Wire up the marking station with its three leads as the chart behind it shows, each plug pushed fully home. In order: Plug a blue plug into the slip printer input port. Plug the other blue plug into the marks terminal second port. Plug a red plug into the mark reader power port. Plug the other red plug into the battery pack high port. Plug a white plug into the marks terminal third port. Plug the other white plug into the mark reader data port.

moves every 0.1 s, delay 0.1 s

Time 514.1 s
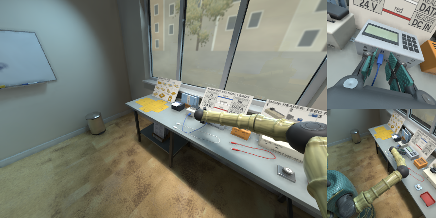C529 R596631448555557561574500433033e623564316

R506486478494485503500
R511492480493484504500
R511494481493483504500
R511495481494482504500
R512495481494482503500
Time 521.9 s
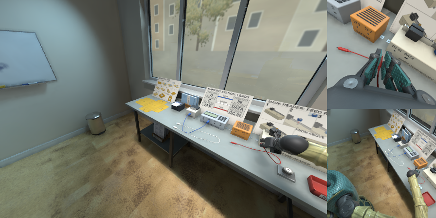C529 R660628374532565569591499458011e681570223

R511511498505518496500
R511515503504515498500
R510517507502512499500
R506511505
R500504502500502499500
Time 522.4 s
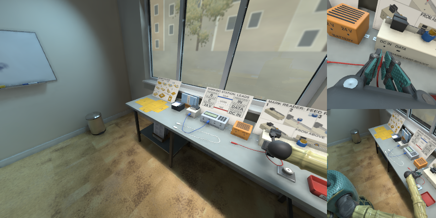C529 R666634374554558561575501434011e680574231

hold
hold
R500500500
hold
hold
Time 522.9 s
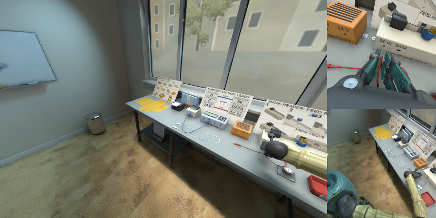C529 R666636375555557560574500432011e680575232

R506499507499501500500
R513500513499502500500
R513500514500502500500
R510500510
R506499506
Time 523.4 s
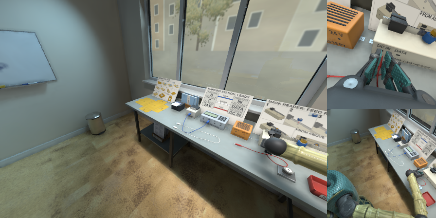C529 R671636379557558559572500431011e679574236

R504499504e500505501
R502499504e500503501
R502499503
R502499503
R502499503
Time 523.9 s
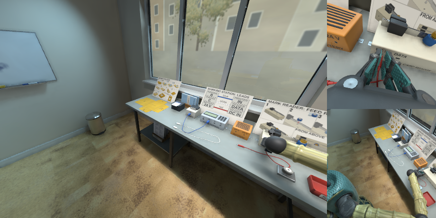C529 R673635381557558559572500431011e679575237

R502499503
hold
hold
hold
R503499504
R505499506
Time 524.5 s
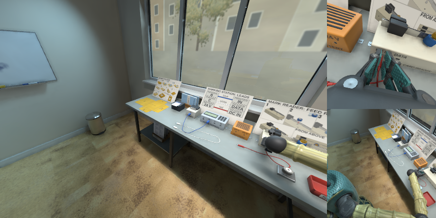C529 R674635382556558559572500431011e679575237

R506499507
R507499507
R505500506
R504499504
R502500502
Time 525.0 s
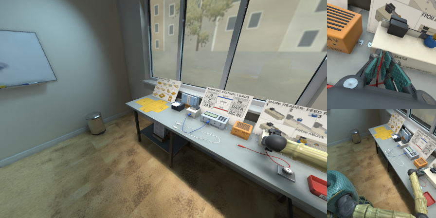C529 R675635383556559558572500431011e679575239

R500500500
R499500499
R498500498
hold
hold
